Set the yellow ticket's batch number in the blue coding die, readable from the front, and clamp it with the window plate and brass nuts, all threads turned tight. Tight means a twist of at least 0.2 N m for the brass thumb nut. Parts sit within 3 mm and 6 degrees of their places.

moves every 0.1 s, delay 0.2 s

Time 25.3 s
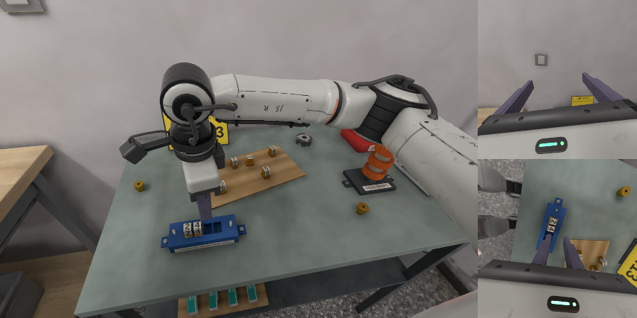C543 R482595317495600507462492592032e559540321 L403498304498507600597478503128e368548200 E480541

R523499544507468498500
R523500544505468495500
R522500544502468493500
R522499543499468492500
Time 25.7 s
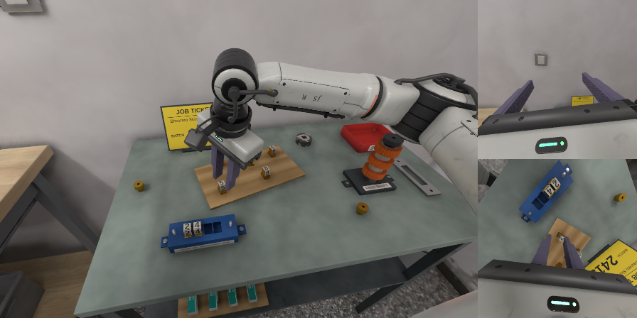C543 R492594337488598516424481563032e573539320 L403498304498507600597478503128e368548199 E480541

R522500542496468491500
R522503541494470491500
R518509535494474492500
R513514526495480494500
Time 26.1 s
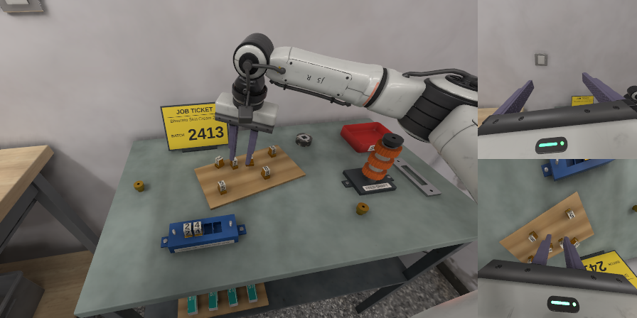C543 R502594356493599509402491520032e574538320 L403498304498507600597478504128e367548200 E480541

R507514515498488497500
R503512506500495499500
hold
R500502500
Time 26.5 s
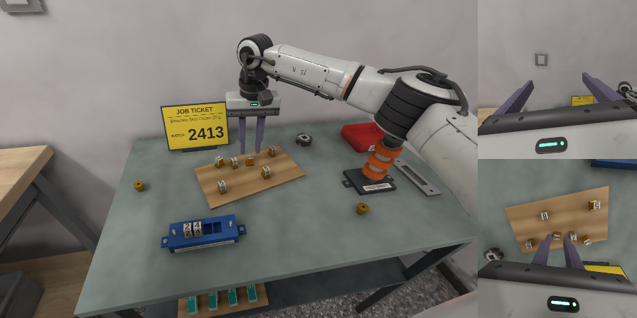C543 R508598367499600499400499491032e566538321 L403499304498507600597478504128e368548199 E480541

hold
hold
R500504500
R500508499
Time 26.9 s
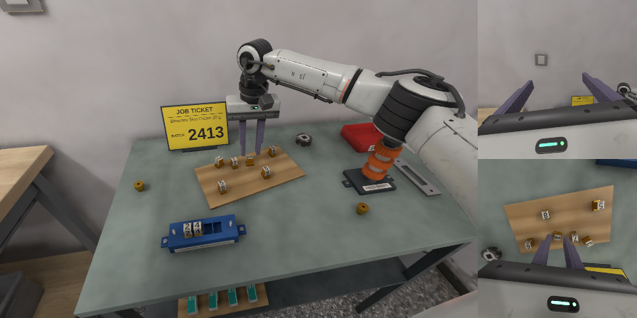C543 R508600368500600500401500489032e566539321 L403498304498507600597478504128e368548200 E480541

R500513499
R499516500500501500500
R500513500
R500508500
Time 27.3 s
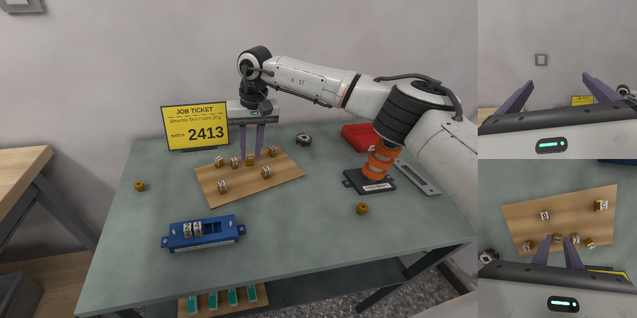C543 R508605368500600500401500489032e567541321 L403498304498507600597478504128e368548200 E480541

R500504500
hold
hold
R500500500500500500468
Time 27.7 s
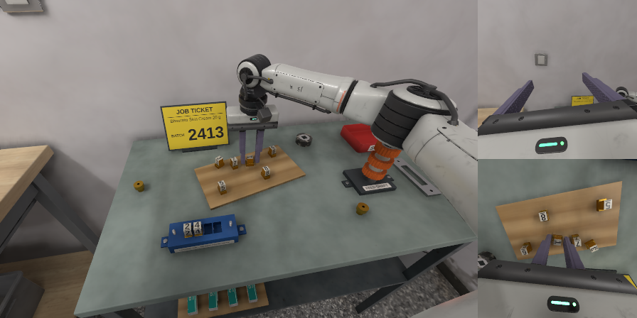C543 R508608368500600500401500490032e567542321 L403498304498507600597478504128e368548200 E480541

hold
hold
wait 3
R500498500
R500492500
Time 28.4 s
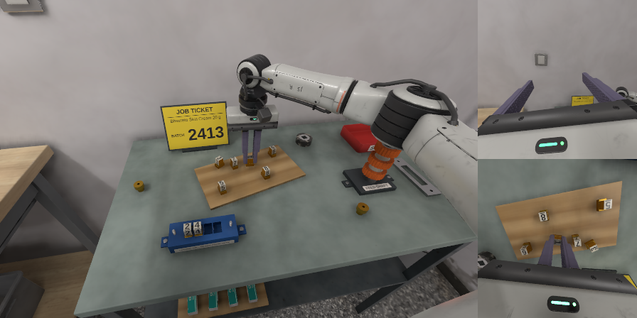C543 R508608368500600500401500490017e567543321 L403498304498507600597478504128e368548200 E480541

R499484498501501501500
R494474488503508502500
R489469477504517504500
R485476466505526506500
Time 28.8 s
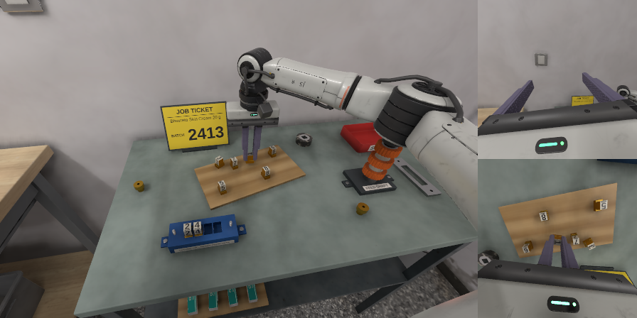C543 R508605367499600501400500490017e567541321 L403498304498507600597478504128e368548199 E480541

R482488457506531508500
R480495453504534509500
R479498452501535509500
R478499452498535507500
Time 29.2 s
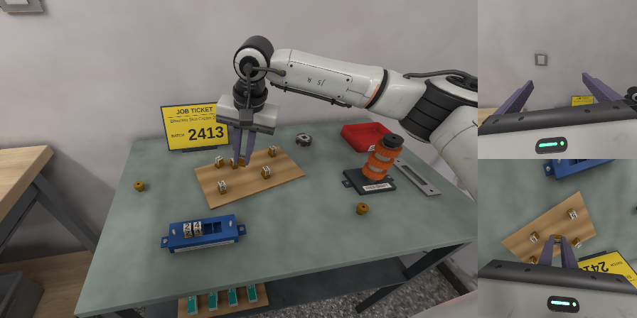C543 R501594351492599513406488532017e576538319 L403498304498507600597478503128e368548199 E480541

R478500452495535504500
R479500453491535502500
R479500454489535500500
R481504456489533497500e466498504
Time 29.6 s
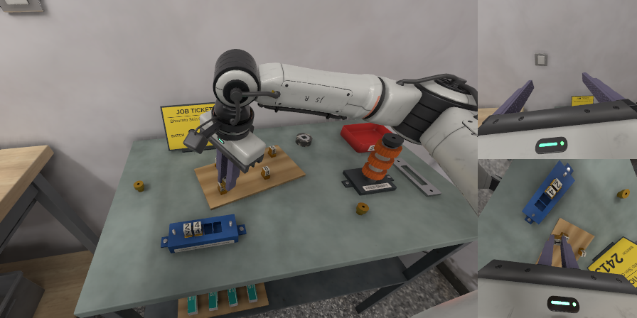C543 R491594330492599514437484576017e573539320 L403498304498507600597478504128e368548200 E480541

R483509460490530496500
R488513474494520498500
R494515488497509499500
R498512496498503500500
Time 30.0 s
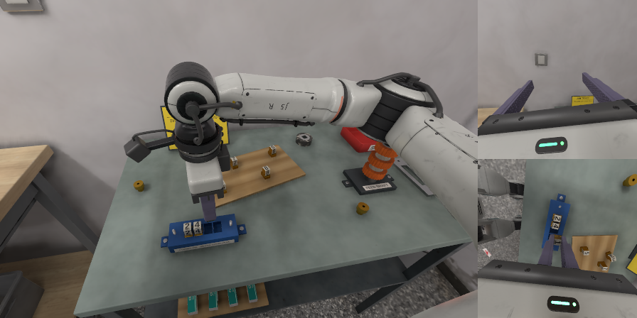C543 R483596311500600502478498597017e558539321 L403498304498507600597478504128e368547200 E480541

R500506500
R500502501
R500501500
hold
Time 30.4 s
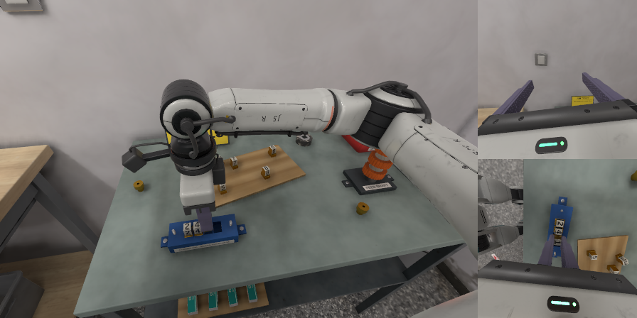C543 R482601310500600500482500598017e556542321 L403498304498507600597478504128e368547200 E480541

hold
R500501500
R500504500
R501506500
R501506500
